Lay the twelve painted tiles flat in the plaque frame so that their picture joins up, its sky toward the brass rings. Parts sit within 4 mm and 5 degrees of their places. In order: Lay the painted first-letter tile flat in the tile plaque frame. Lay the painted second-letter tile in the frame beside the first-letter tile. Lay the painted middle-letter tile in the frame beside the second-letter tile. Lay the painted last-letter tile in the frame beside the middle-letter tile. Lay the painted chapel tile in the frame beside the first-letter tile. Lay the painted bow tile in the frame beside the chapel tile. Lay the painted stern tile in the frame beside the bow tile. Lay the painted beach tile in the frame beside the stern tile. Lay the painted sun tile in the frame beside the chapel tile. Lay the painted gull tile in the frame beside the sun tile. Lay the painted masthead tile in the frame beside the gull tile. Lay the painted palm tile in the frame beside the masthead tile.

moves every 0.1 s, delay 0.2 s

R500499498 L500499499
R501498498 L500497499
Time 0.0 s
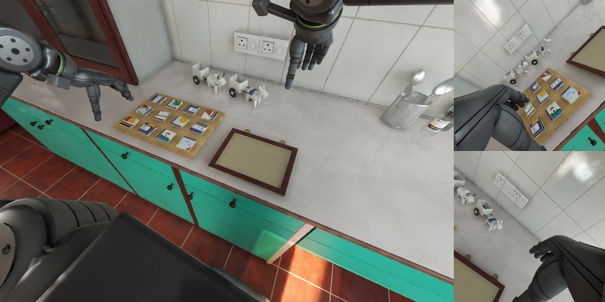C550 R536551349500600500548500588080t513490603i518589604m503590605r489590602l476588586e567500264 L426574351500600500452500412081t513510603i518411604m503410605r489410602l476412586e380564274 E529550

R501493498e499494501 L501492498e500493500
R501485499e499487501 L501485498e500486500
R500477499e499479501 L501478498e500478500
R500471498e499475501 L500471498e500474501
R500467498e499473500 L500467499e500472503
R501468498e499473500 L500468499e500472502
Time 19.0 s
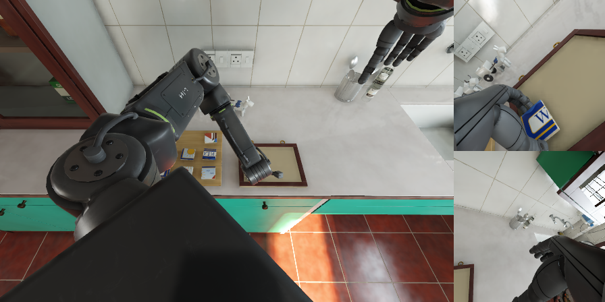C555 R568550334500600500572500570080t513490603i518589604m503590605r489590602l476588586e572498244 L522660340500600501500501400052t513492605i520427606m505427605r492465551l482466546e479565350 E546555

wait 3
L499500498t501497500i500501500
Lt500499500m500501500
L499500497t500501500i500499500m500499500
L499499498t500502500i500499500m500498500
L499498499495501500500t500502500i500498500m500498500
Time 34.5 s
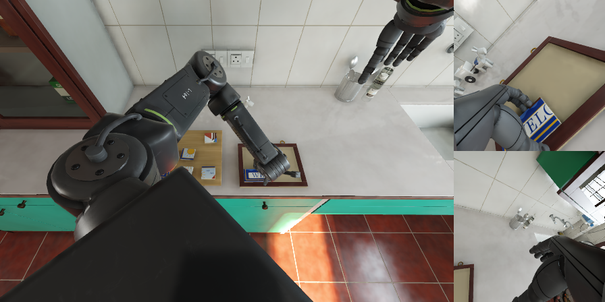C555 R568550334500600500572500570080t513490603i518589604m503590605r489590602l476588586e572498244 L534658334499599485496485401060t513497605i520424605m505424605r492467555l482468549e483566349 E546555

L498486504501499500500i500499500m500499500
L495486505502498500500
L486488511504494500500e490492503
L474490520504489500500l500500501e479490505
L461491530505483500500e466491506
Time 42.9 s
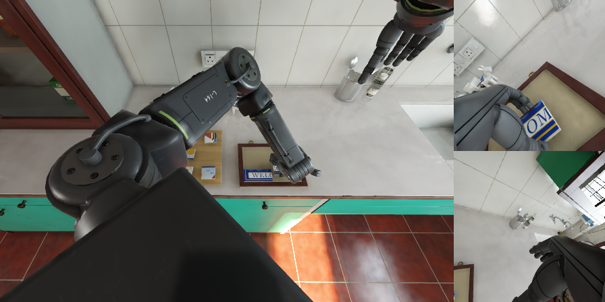C555 R568550334500600500572500570080t513490603i518589604m503590605r489590602l476588586e572498244 L550656340500600501500501400052t513494605i520429605m505429605r491466551l482466546e502561343 E546555

L499503499
L498508499499501500500
L498509499
L498508499
L498505499500500500500e503502498
L498503498
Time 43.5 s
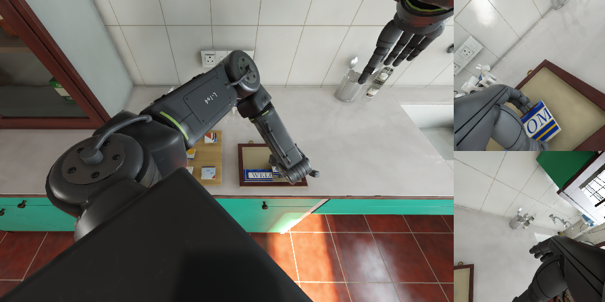C555 R568550334500600500572500570080t513490603i518589604m503590605r489590602l476588586e572498244 L549658341500600501499501400052t513494605i520429605m505429605r491466551l482466546e501563342 E546555

L498501498
hold
hold
hold
Lt499496500i500502500
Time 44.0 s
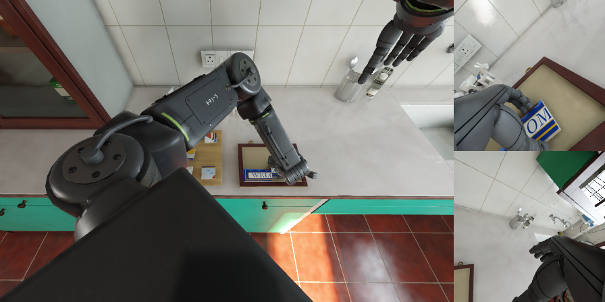C555 R568550334500600500572500570080t513490603i518589604m503590605r489590602l476588586e572498244 L549660340500600501499501400052t513494605i520429605m505429605r491466551l482466546e502563342 E546555

L499499498t500499500i500501500m500501500
Lt500501500i500499500m500499500
Lt500501500i500498500m500498500
L499498499495501500500t500502500i500498500m500498500
L499496500490502500500t500503500i500497500m500497500
L499495500488503501500t500502500
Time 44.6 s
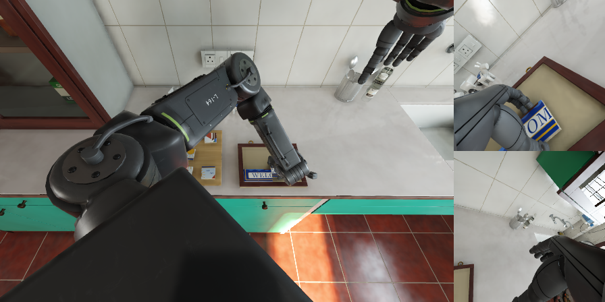C555 R568550334500600500572500570080t513490603i518589604m503590605r489590602l476588586e572498244 L548660340500600499499499400055t513495605i520427605m505427605r491466551l482466546e501563342 E546555

L499495498489504500500i500498500m500498500r500500502l500500501e484497508
L499496493492503500500e486503506
L498498489t499500500l500500501e492505503
L499498486r500500502l500500501e498506500
L499499486l500500501
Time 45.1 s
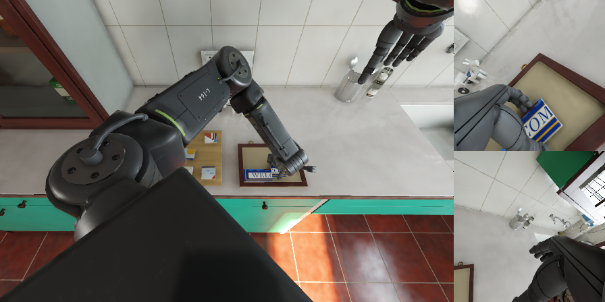C555 R568550334500600500572500570080t513490603i518589604m503590605r489590602l476588586e572498244 L548658339499599486495486401060t513497605i520424605m505425605r491466552l482466547e496562345 E546555

L500499488r500500502l500500501
L499500491l500500501
L499499494
hold
hold
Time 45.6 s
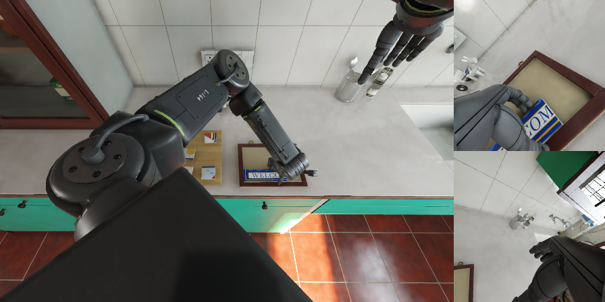C555 R568550334500600500572500570080t513490603i518589604m503590605r489590602l476588586e572498244 L548658334499599485495485401060t512497605i520424605m505424605r491466555l482466548e496563345 E546555

hold
L500499502i500502500
L500498505
L500493506i500503500
L499488504i500501500
L495486501501500500500l501501501
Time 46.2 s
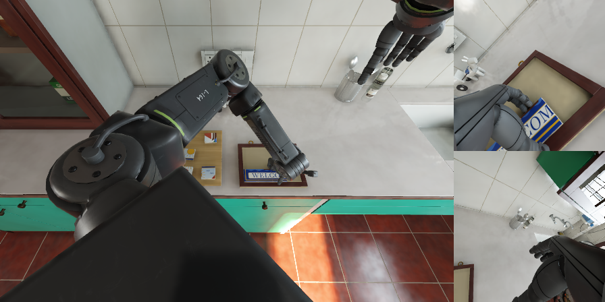C555 R568550334500600500572500570080t513490603i518589604m503590605r489590602l476588586e572498244 L548658335499599485495485401060t512497605i520425605m505424605r491466555l481466549e495563345 E546555

L489487500i500499500
L475488500500500500500
L459490500498500501500e468487512
L442491501496500501500e451485515
L430493501494500501500e432492514
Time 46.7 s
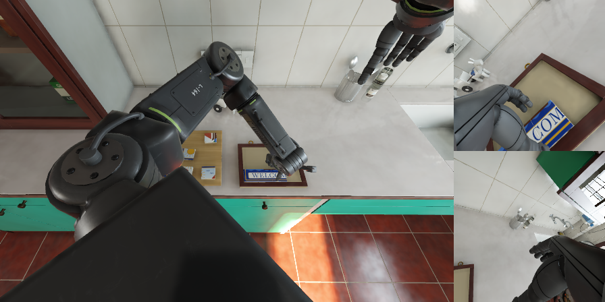C555 R568550334500600500572500570080t513490603i518589604m503590605r489590602l476588586e572498244 L541653336499599485495485401060t512497605i520425605m505424605r491466555l482467550e488558349 E546555

L423495501493500500500e414502509
L419497500494500501500e402510500
L419498500496500501500e396514488
L419498499e395513475
L420499500500500500500e400507463
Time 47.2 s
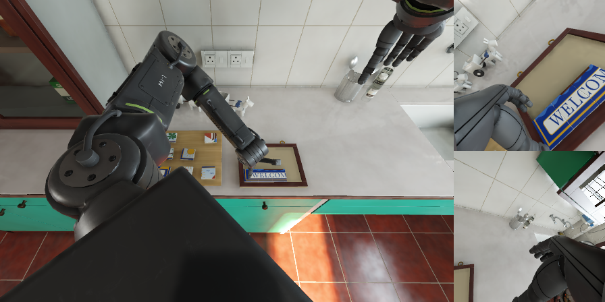C555 R568550334500600500572500570080t513490603i518589604m503590605r489590602l476588586e572498244 L509650337499597477495477403060t512497605i520425605m505424605r491466555l482467550e453559351 E546555

L419500500502500500500e408496455
L418501501504501500500
L418502500506501500500
L419503499508500500500e444473450
L419504498510500500500e459468454
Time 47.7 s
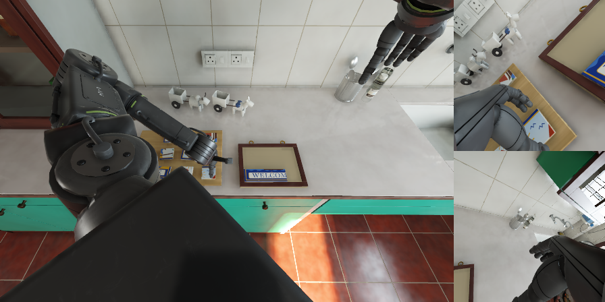C555 R569550334500600500572500570080t513490603i518589604m503590605r489590602l476588586e573498244 L475651338499598480494479402060t512497605i520425605m505424605r491466555l482467550e414557332 E546555

L419506499512500500500e473467465
L422508499513500500500e483473474
L436509498511500500500e493481488
L453509498509500500500e500491499
L472508498e504498506
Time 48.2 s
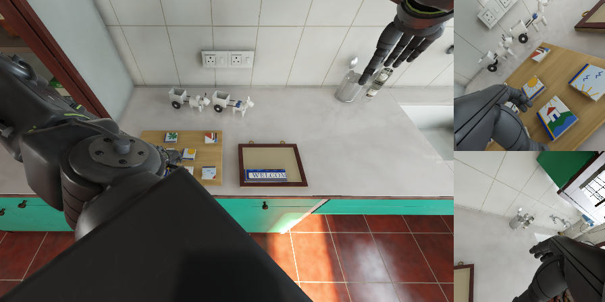C555 R569550334500600500572500570080t513490603i518589604m503590605r489590602l476588586e573499244 L442654338500600496494496400060t512497605i520425605m505424605r491466555l482467550e402545317 E546555

L487506499503501500500e505503507
L496503499
L499501499
hold
hold
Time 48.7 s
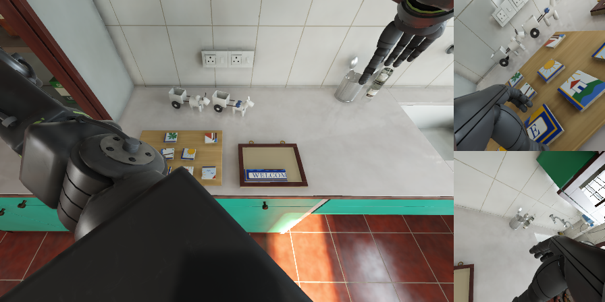C555 R569550334500600500572500570080t513490603i518589604m503590605r489590602l476588586e573498244 L435657338500600500493500400060t512497605i520425605m505424605r491466555l482467550e403545319 E546555

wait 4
L501499498
hold
hold
hold
L500504500501498500500
L500509500501497500500
L500512500e510513514
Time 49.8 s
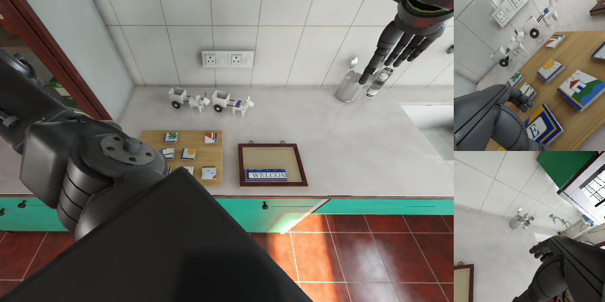C555 R569550334500600500572500570080t513490603i518589604m503590605r489590602l476588586e573498244 L435657338500600501493501400060t512497605i520425605m505424605r491466555l482467550e403545319 E546555

L500511500e510510514
L500507499500499500500
hold
hold
hold
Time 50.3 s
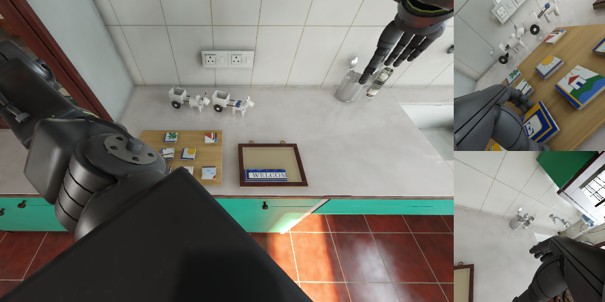C555 R569550334500600500572500570080t513490603i518589604m503590605r489590602l476588586e573498244 L435661338500600501496501400060t512497605i520425605m505424605r491466555l482467550e406549324 E546555

hold
hold
Lt500495500i500506500m500505500
hold
Li500506500m500505500
Lt500499500i500501500m500501500
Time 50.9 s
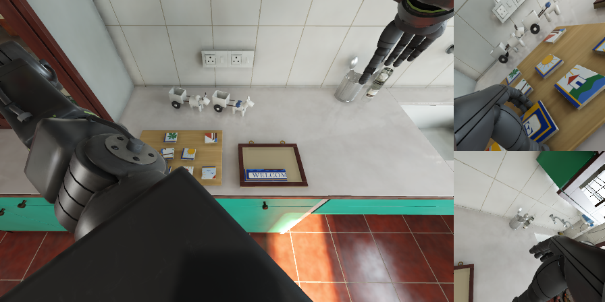C555 R569550334500600500572500570080t513490603i518589604m503590605r489590602l476588586e573498244 L435661338500600501496501400054t512494605i520428605m505428605r491466555l482467550e406549324 E546555

Lt500495500i500502500m500501500r500500499
Lr500500498l500500498
L500497499m500502500
L500494499i500503500r500500498
L502490499t501495500r500500498l500499498
L507489499499500500500
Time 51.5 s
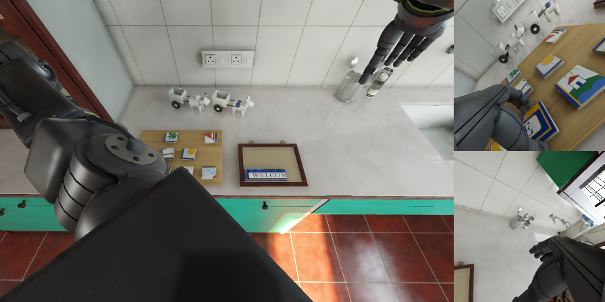C555 R569550334500600500572500570080t513490603i518589604m503590605r489590602l476588586e573498244 L435660338500600501496501400052t512494605i520429605m505429605r492466553l482467548e406548323 E546555

L519488499497500500500
L536489500495500500500
L555488501492500500500
L570489501491499500500
L581490501490499500500
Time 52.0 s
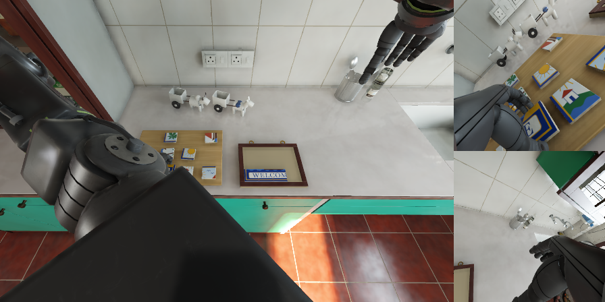C555 R569550334500600500572500570080t513490603i518589604m503590605r489590602l476588586e573498244 L448655339500600494497494400052t513494605i520429605m505429605r492466552l482466546e406547324 E546555

L586492501490499500500
L588493500491500500500
L587494500493500500500
L588495500
L588495499498499500500e570536532
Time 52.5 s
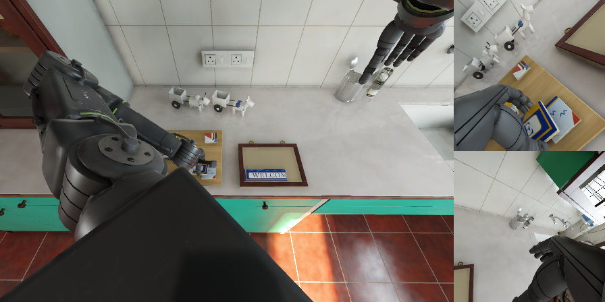C555 R569550334500600500572500570080t513490603i518589604m503590605r489590602l476588586e573498244 L481653340499598482498482402052t513494605i520429605m505429605r492466552l482466546e420562336 E546555

L588496499500499499500e579529528
L588497499502499499500e591512527
L588498499504499499500e601497522
L588498500507499500500e606489513
L587499500509499500500e604489500
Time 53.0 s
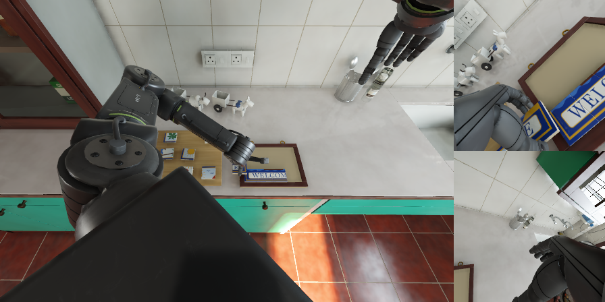C555 R569550334500600500572500570080t513490603i518589604m503590605r489590602l476588586e572498244 L522652340500598483499483402052t513494605i520429605m505429605r492466552l482466546e454572349 E546555

L587500498510500500500e602487488
L581502497511500499500e599484477
L573504497511500499500e588485470
L557505498509500499500e566494470
L538507498506500499500e540503477
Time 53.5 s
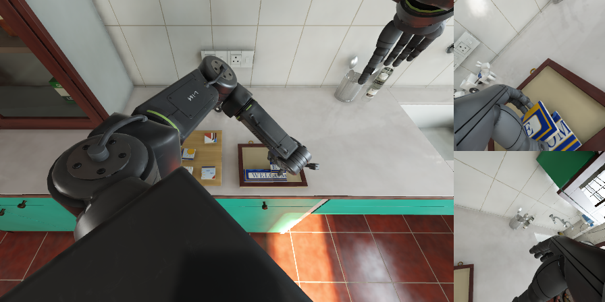C555 R568550334500600500572500570080t513490603i518589604m503590605r489590602l476588586e572498244 L556654340499600497500497400052t513494605i520429605m505429605r492466552l482466546e497566344 E546555

L521506498
hold
hold
hold
hold
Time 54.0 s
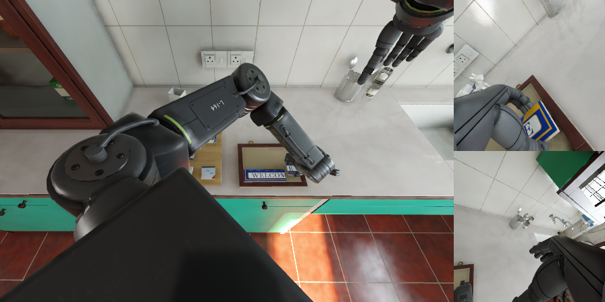C555 R568550334500600500572500570080t513490603i518589604m503590605r489590602l476588586e572498244 L564656340500600501500501400052t513494605i520429605m505429605r492466552l482466546e507567338 E546555

hold
hold
L499500499
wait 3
L499504499501499500500
L499507499
L497508499
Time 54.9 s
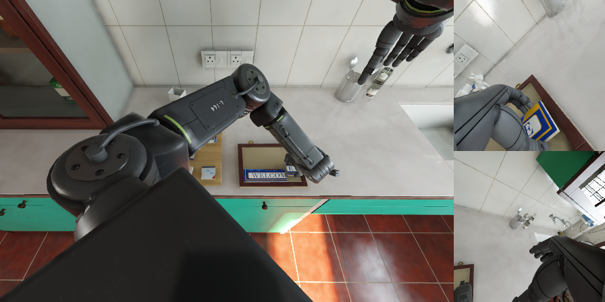C555 R568550334500600500572500570080t513490603i518589604m503590605r489590602l476588586e572498244 L564656340500600501500501400052t513494605i520429605m505429605r492466552l482466546e507567338 E546555

L496505499
L496503499t499495500i499503500r500499499
L497503499
L499503499
L499503499
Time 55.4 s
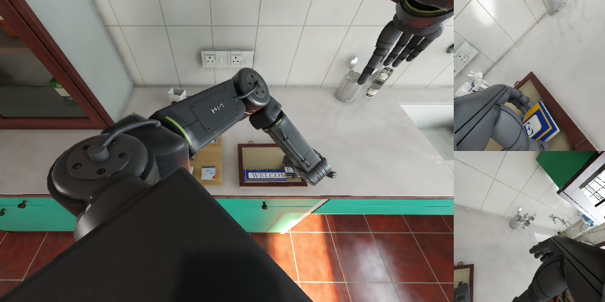C555 R568550334500600500572500570080t513490603i518589604m503590605r489590602l476588586e572498244 L563659341500600502501502400052t513494605i520429605m505429605r492465551l482466546e507569338 E546555

hold
hold
L499500499
hold
hold
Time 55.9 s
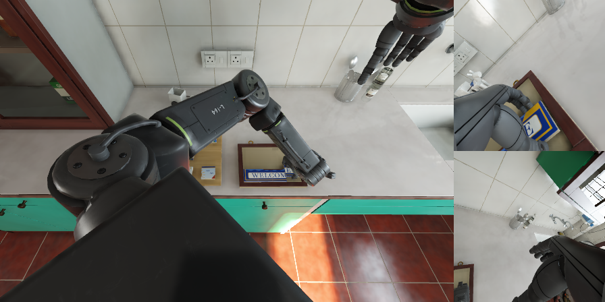C555 R568550334500600500572500570080t513490603i518589604m503590605r489590602l476588586e572498244 L563660341500600501501501400052t513494605i520429605m505429605r492465551l482466546e507570337 E546555

hold
L499499498t499498500i500501500m500501500
Lt500501500i500501500m500501500
Li500499500m500499500
L499499498499500501500t500502500i500498500m500498500
L499497499495501500500t500502500i500497500m500497500
L499496500490502500500t500503500i500497500m500497500
L499495500488503500500t500502500i500497500r500500501l500500501
L498495498488503500500t500501500r500500502l500501502
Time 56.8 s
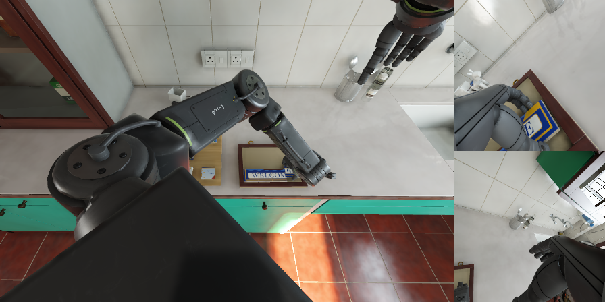C555 R568550334500600500572500570080t513490603i518589604m503590605r489590602l476588586e572498244 L563660340500600496500496400058t513496605i520426605m505426605r492465551l482466546e506569339 E546555

L499496493492503500500i500499500
L499497489r500500502l501501502
L499499487
L499499486r500500502l500500501e506499497
L499499488l500500501
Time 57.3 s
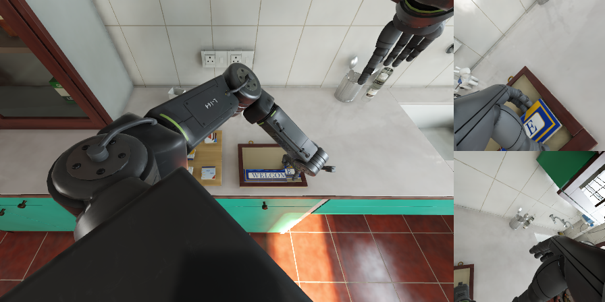C555 R568550334500600500572500570080t513490603i518589604m503590605r489590602l476588586e572498244 L562658338499599486497486401060t513497605i520424605m505425605r492465553l482467548e503568340 E546555

L500499491r500501501
hold
hold
Li500501500
hold
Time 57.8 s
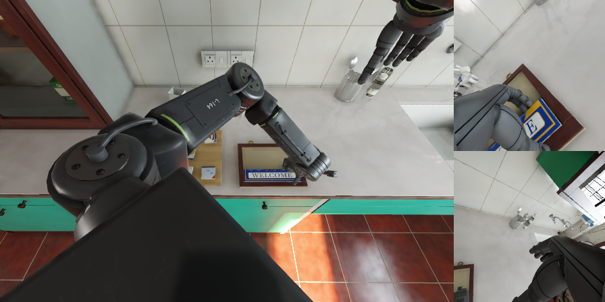C555 R568550334500600500572500570080t513490603i518589604m503590605r489590602l476588586e572498244 L562658334499599486497486401061t513497605i520424605m505424605r492466555l482467550e504567340 E546555

hold
L499499502
L499498505i500502500
L499493506
L499487504i500501500
L496486501501500500500i500499500
L489487500
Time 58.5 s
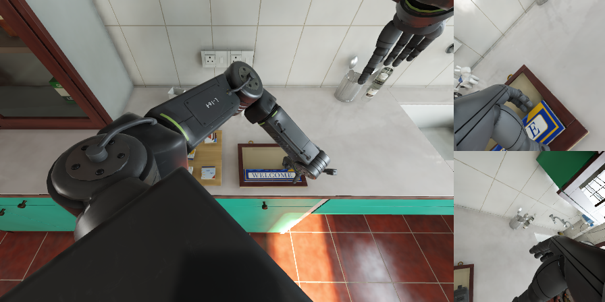C555 R568550334500600500572500570080t513490603i518589604m503590605r489590602l476588586e572498244 L562657336499599485497485401060t513497605i520425605m505424605r492466555l482467550e503566341 E546555

L475488500500500500500r500500501
L459489500497500500500
L441491501495500501500e452485522
L429493502494501501500e441485522
L422495502494501501500e433486519
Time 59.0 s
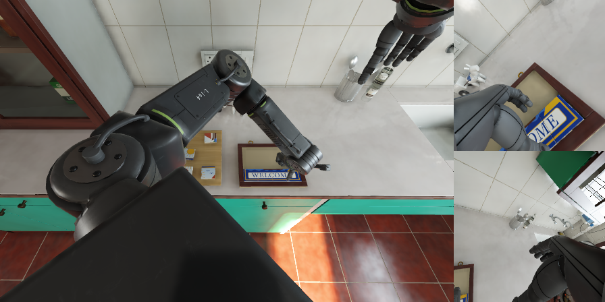C555 R568550334500600500572500570080t513490603i518589604m503590605r489590602l476588586e572498244 L550652337500599484497484401060t513497605i520424605m505424605r492466556l482467550e492562347 E546555

L420496501494501501500e427489514
L419498500e423492508
L418499499e415502499
L419501498500500500500e409509489
L419501498503500500500e402514477
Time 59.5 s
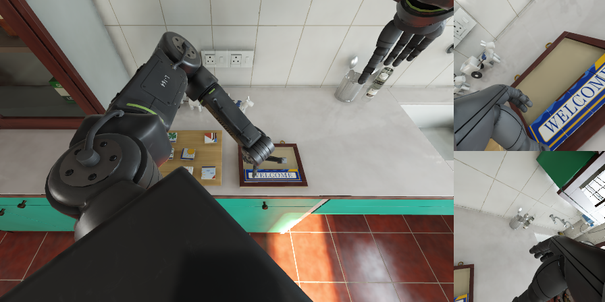C555 R568550334500600500572500570080t513490603i518589604m503590605r489590602l476588586e572498244 L513650337499597477495477403060t513497605i520424605m505424605r492466556l482467550e461558352 E546555

L419502499506501500500e404511466
L418503499509501500500e411503458
L419504500511501500500
L421506499513500500500
L429508499513500500500
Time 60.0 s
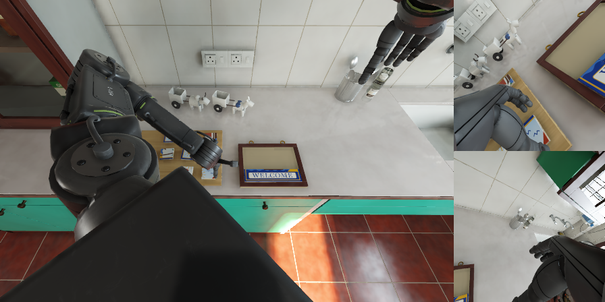C555 R569550334500600500572500570080t513490603i518589604m503590605r489590602l476588586e573498244 L482652338500599485494485401060t513497605i520424605m505424605r492466556l482467550e422561338 E546555

L439510498511500500500e472485477
L457510498508500500500e486489488
L474509498505501500500e497496498
L488506499
hold
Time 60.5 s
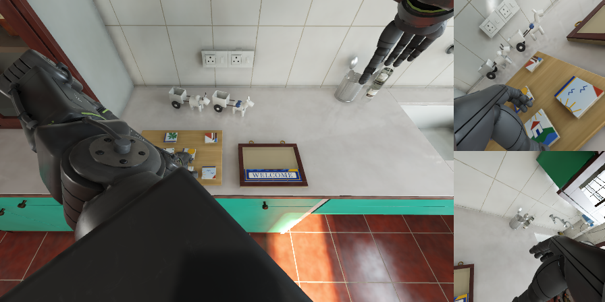C555 R569550334500600500572500570080t513490603i518589604m503590605r489590602l476588586e573498244 L458656338500600500494500400060t513497605i520424605m505424605r492466556l482467550e410555328 E546555

L499500499501500500500
hold
hold
hold
L500504499500497500500
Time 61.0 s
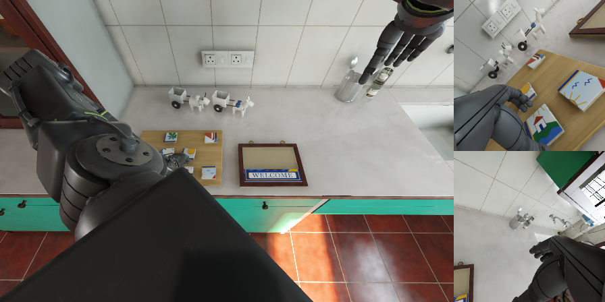C555 R569550334500600500572500570080t513490603i518589604m503590605r489590602l476588586e573498244 L457657338500600501493501400060t513497605i520424605m505424605r492466556l482467550e410555329 E546555

L500509499500495500500
L500512499
L500511499
hold
hold
hold
